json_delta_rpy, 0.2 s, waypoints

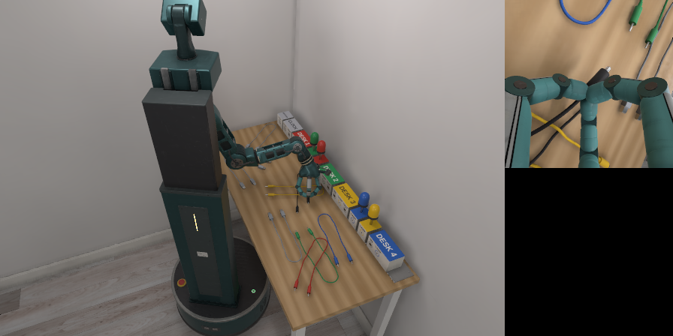R 82 -433 51, -60 -3 -80, -44 85 30, 0, tips 0 -10 137, 5 3 134, -9 5 138. Base. Camera -1107 -418 1287, 73 14 -67, 15 -99 -4

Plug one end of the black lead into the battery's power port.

{"arm": {"position": {"x": 2.1, "y": 1.5, "z": 9.0}, "rotation": {"roll": -0.3, "pitch": 1.1, "yaw": 0.0}, "grip": 0.05, "thumb": {"thumb_x": 0.0, "thumb_y": 17.0, "thumb_z": -14.1}, "index": {"index_x": -16.0, "index_y": -9.0, "index_z": -15.3}, "middle": {"middle_x": 21.9, "middle_y": -12.9, "middle_z": -21.3}}}
